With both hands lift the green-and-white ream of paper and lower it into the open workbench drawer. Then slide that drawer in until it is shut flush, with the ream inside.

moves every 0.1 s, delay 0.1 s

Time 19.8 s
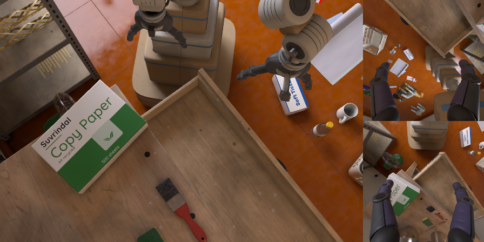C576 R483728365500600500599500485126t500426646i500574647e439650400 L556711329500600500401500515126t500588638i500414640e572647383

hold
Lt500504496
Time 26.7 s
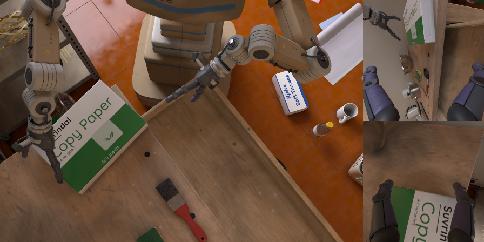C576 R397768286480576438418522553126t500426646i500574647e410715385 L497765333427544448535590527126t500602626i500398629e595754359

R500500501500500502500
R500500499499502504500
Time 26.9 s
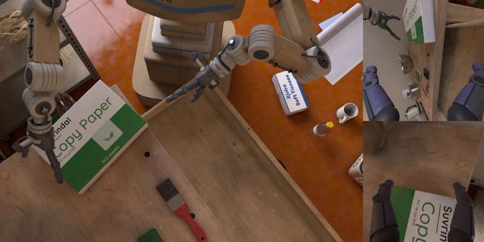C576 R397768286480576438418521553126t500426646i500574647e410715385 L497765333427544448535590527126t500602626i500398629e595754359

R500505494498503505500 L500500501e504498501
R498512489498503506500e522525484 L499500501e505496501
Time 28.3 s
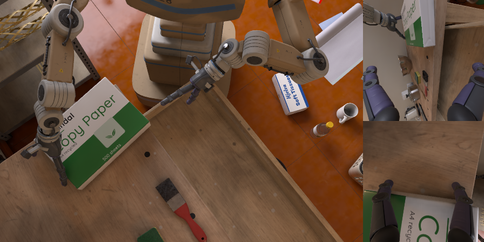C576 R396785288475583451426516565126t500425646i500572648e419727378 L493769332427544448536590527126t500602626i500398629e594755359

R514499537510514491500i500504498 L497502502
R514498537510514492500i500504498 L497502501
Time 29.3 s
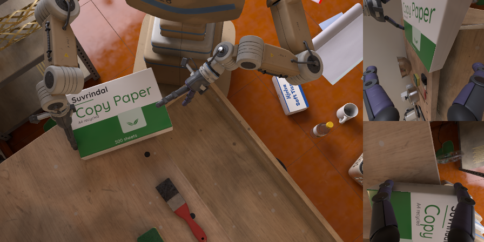C576 R411783321491599490469506595126t500426646i500576646e419715383 L490772331427544448536590527126t500602626i500398629e591759359

R519496521506510495500e506497500 L500499501
R515497515505507496500i500499500e507498500 L500499501501500500500
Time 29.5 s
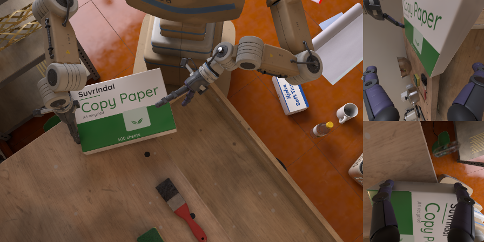C576 R414782326494600496477503597126t500427647i500576646e419712384 L490773331427544448536590527126t500602626i500398629e591759359

R511499510e506499499
Ri500499500
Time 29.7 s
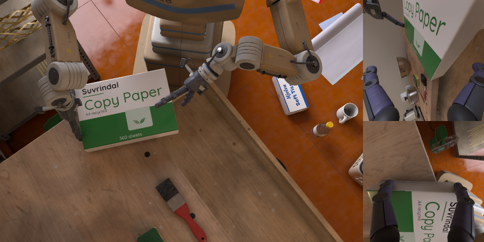C576 R416782328497600498480501598126t500426646i500575646e419711384 L489773331427545449536589527126t500602626i500398629e591759359

L502499501
R505499504501501500500
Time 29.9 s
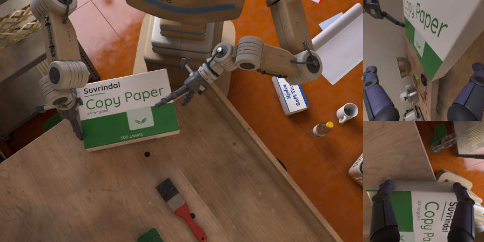C576 R417782328497600499481501598126t500426646i500574646e418711385 L489773331427545449536589527126t500602626i500398629e591759359

Rt500499499
hold
Ri500500501
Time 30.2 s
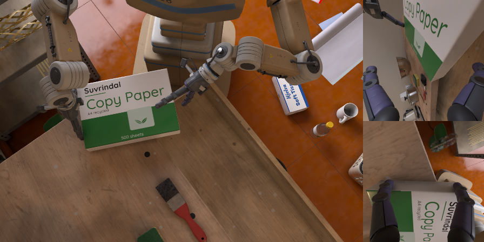C576 R417782328497600499481500598126t500426646i500574646e419711385 L490773331427545449536589527126t500602626i500398629e591759359

Rt500499500 L501497503
hold
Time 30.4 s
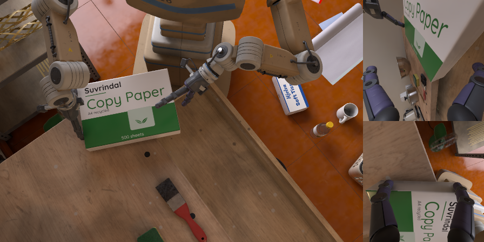C576 R417782329497600499481500598126t500426646i500574646e419711385 L490773331427545449536589527126t500602626i500398629e591759359

hold
Ri500499500 L501498501
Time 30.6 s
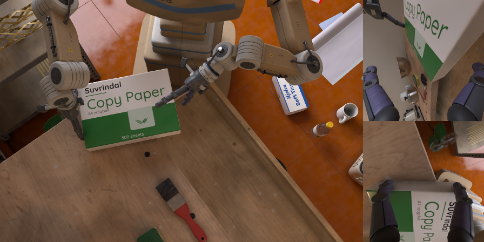C576 R418782329497600499481500598126t500425646i500575647e419711385 L490773332427545449536589527126t500602626i500398629e591759359

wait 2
R501499502 L499499501
L497500501
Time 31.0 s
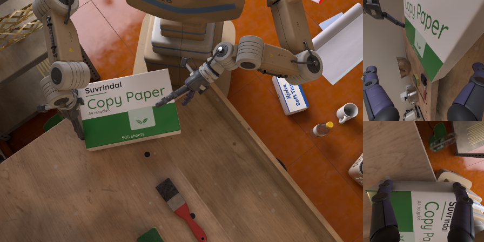C576 R418782329497600499481500598126t500425646i500574647e419711384 L490773332427545449536589527126t500602626i500398629e591759359

L493501500500499500500
Rt500501500e503498501 L490502500
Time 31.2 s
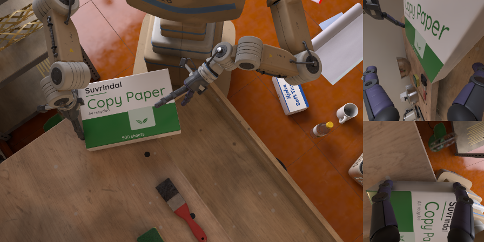C576 R418782329497600499481500598126t500425646i500574647e419711384 L489773331427545448536589528126t500602626i500398629e590759359

R500498503500500501500 L487504500500499501500
R500498503 L488504499500498501500
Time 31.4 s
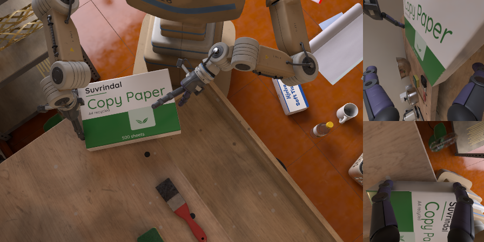C576 R418782328497600499481500598126t500425646i500574647e419710385 L487774331427545448535589528126t500602626i500398629e588760358

R502498502500499500500i500500499 L491502500
R505499503500499499500e501498501 L496501501500499501500
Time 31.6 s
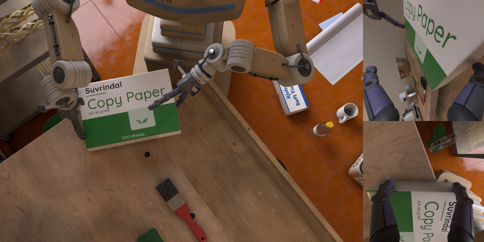C576 R418782329496600500481500598126t500426646i500574647e420709385 L484775331428545447534590528126t500602626i500398629e585761358

R509499504500499498500 L501499502500500502500
R512499505t500499500 L506497503
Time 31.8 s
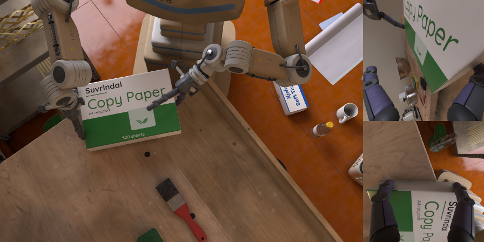C576 R418782329497600499481500598126t500426646i500573646e419709386 L483776331428544447534590529126t500602626i500398629e584762358

R515499505500499498500 L508497504500501501500
R518499505501499497500 L509497503500501501500
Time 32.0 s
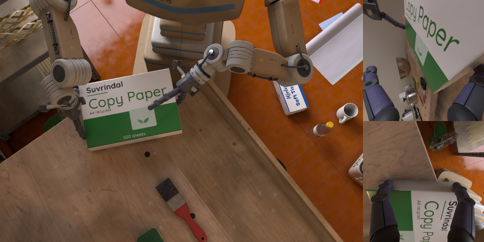C576 R419782329497600499481500598126t500425646i500573646e419708386 L484775331427543447533590529126t500602626i500398629e585763359

R519499505501498497500 L510497503500501502500
R519500505501498497500i500502500 L509496504501501502500
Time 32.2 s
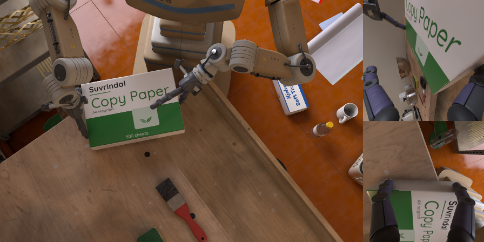C576 R422782330500600500481500598126t500425646i500573646e419708386 L486775331426543448532590528126t500602626i500398629e588763359

R520500506501498497500 L509495503501501502500t500499500
R521500506501498497500 L508494503501501502500
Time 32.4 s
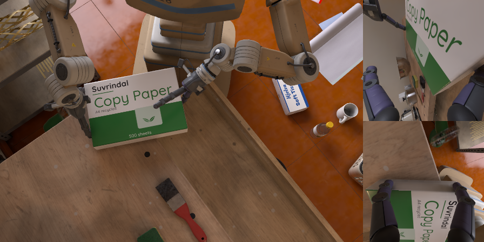C576 R424782330501600500481500598126t500425646i500573646e419707386 L488775332426543449532590529126t500602626i500398629e590764360

R521499506501498497500 L507494503501501502500
R521499506501498497500e506499500 L504493503501501503500
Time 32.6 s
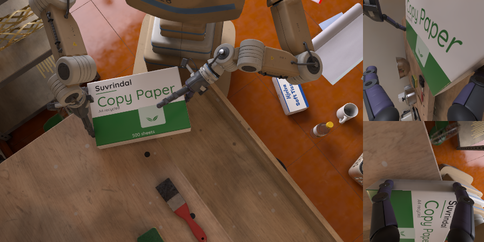C576 R427782331502600500481500598126t500426646i500574647e418707387 L490775333425543450532590529126t500602626i500398629e593763361

R522498506501497496500 L503493502501501504500
R523498506501497496500 L502492502502502504500t500499501
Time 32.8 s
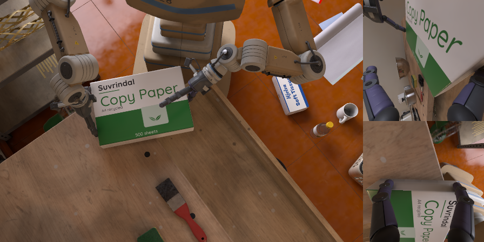C576 R429782331504600501481500598126t500426646i500574647e419707387 L492775333424544451533590529126t500602626i500398629e595763361

R524497506501497496500 L501491502503502505500
R524497506 L499490502503503505500
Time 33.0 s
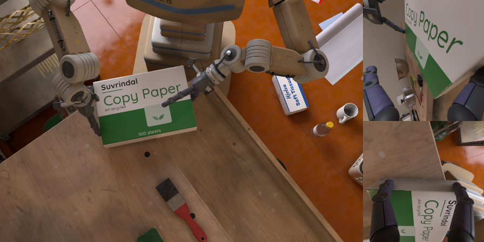C576 R432782331506600501480500598126t500426646i500574647e419706387 L494775334423545454534589530126t500602626i500398629e597763362

R522493506500497497500 L498486502503504506500
R521489506 L497481502503504507500
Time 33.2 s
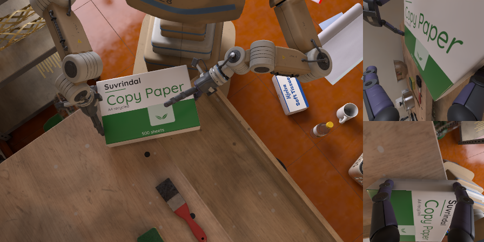C576 R434782332506600501480500598126t500426646i500574647e419706387 L496776334422547458536588530126t500603625i500398629e600763363

R518486506500497497500 L495479502503504508500
R517487506 L493480502503504508500t500497502
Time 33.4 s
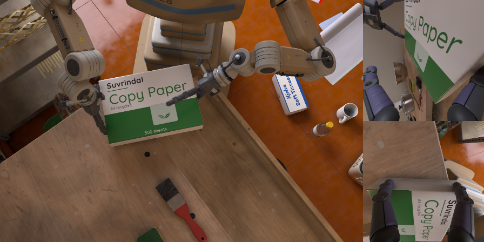C576 R436780332507600501480500598126t500426646i500574647e419706388 L498774335420547463537588531126t500603625i500398629e602762364

R516489505 L492482501502503508500
R515491505 L492483501501503508500t500496502
